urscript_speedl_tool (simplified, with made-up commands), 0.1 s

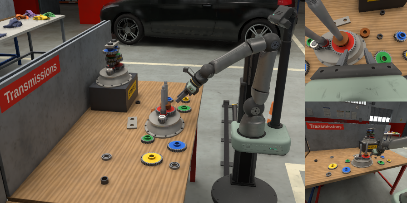R 133 735 1766, -66 74 14, 21 0 98, 48. Camera 863, -1 39 92, 100 2 0

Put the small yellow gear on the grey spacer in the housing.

speedl(in_tool([-0.028, 0.223, 0.005, -0.01, 0.00, 0.03]), a=5)
rq_move(143)
